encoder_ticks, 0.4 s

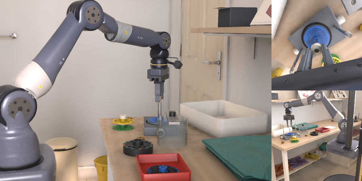R joints -25 48 51 0 80 59, 588 242 127, 1 0 -100, -57 -82 0, 25. Torso joints 419. Camera 162 -1097 391, 24 96 -16, 97 -24 0
1767,2599,2634,2045,2956,2722,25,419

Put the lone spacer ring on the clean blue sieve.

1766,2601,2638,2044,2950,2723,19,419
